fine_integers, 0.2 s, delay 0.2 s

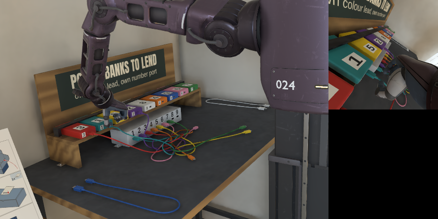R -27 -646 952, -8 -18 -98, -100 3 7, 11, tips 14 23 90, 14 56 91, 6 37 62, -8 34 55, -18 33 50. Base. Camera 755 170 1322, -76 -58 -29, -59 80 -9
-2711,-64629,95158,20646,-21141,1159,1103,1400,2275,9040,1436,5605,9146,563,3672,6214,-831,3403,5473,-1806,3276,4968,0,0,0

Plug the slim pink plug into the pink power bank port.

-2672,-64096,95585,21042,-21879,1534,1151,1417,2192,9113,1426,5586,9146,563,3678,6231,-831,3398,5501,-1785,3280,4995,1,-2,0
